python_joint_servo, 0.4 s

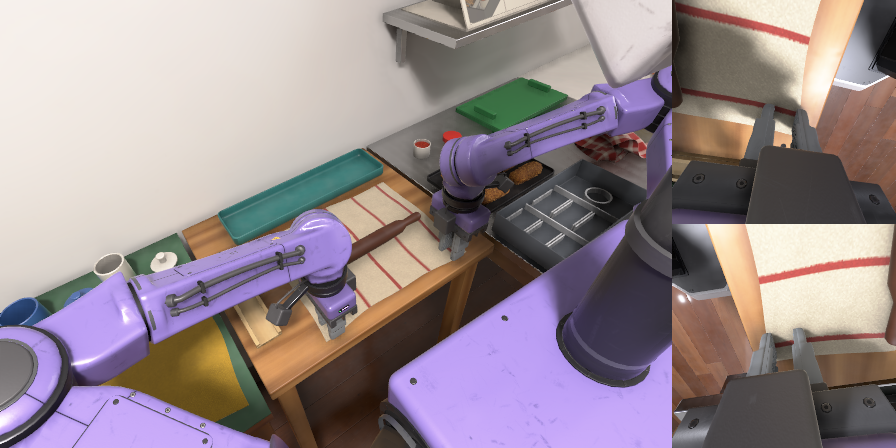R joints 116 57 68 135 -51 -97 11, 353 -165 813, 0 0 -100, 100 4 0, 21. L joints 121 45 65 134 -50 -88 21, 342 117 813, 0 0 -100, -100 -5 0, 22. Torso joints 588. Base. Camera 21 253 1399, 63 -32 -71, -52 -85 -7
right.servo_j([2.026, 1.000, 1.184, 2.361, -0.886, -1.686, 0.199])
right.gripper.move(0.021)
left.servo_j([2.105, 0.793, 1.137, 2.339, -0.874, -1.544, 0.360])
left.gripper.move(0.022)
torso.move(0.588)
base.move(0.000, 0.000, 0.000)

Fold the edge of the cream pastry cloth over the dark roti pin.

right.servo_j([2.013, 0.996, 1.177, 2.350, -0.905, -1.674, 0.186])
right.gripper.move(0.010)
left.servo_j([2.088, 0.792, 1.131, 2.325, -0.884, -1.538, 0.344])
left.gripper.move(0.011)
torso.move(0.587)
